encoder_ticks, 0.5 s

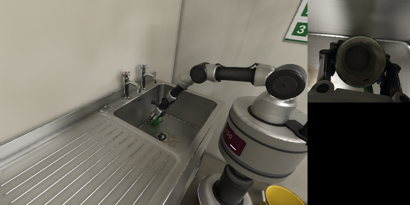R joints 53 96 54 0 2 1, 433 -527 50, 28 -37 -88, -80 -60 0, 75. Torso joints 148. Camera 651 461 840, -18 -83 -53, -98 17 6
2647,3138,2666,2043,2071,2056,75,148

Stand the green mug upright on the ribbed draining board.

2617,2912,2999,2040,1962,2056,66,149
